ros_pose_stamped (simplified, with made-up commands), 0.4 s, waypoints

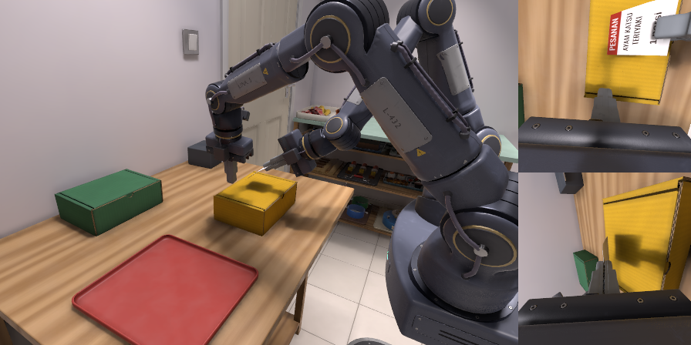R 521 -10 930, 83 0 -56, -56 0 -83, 0. L 584 82 911, 6 -21 -98, -100 0 -6, 0. Base. Camera 190 683 1226, 43 -82 -38, -88 -48 4
right_pose: {position: {x: 0.5206, y: -0.0097, z: 0.9304}, orientation: {x: -0.624, y: 0.624, z: -0.332, w: 0.332}}
right_gripper: {position: 0.0003}
left_pose: {position: {x: 0.5839, y: 0.0820, z: 0.9115}, orientation: {x: 0.702, y: -0.704, z: 0.093, w: 0.053}}
left_gripper: {position: 0.0000}
base: {forward: 0.0000, left: 0.0000, turn_left: 0.000}

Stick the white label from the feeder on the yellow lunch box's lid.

right_pose: {position: {x: 0.5193, y: -0.0048, z: 0.9246}, orientation: {x: -0.624, y: 0.625, z: -0.332, w: 0.332}}
right_gripper: {position: 0.0008}
left_pose: {position: {x: 0.5844, y: 0.0815, z: 0.9112}, orientation: {x: 0.702, y: -0.704, z: 0.093, w: 0.053}}
left_gripper: {position: 0.0004}
base: {forward: 0.0003, left: 0.0002, turn_left: 0.000}
